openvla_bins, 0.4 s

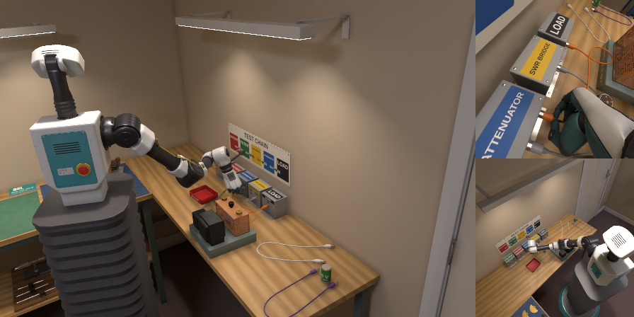R 2 168 1936, 13 63 76, 42 66 -62, 0, tips 16 38 106, 19 54 108, 6 45 63, -10 42 56, -22 41 51. Base. Camera 997, -6 -91 -41

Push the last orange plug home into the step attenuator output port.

126 131 127 129 125 125 0 128 128 128 128 128 128 128 128 128 128 128 128 128 128 128 128 128 128
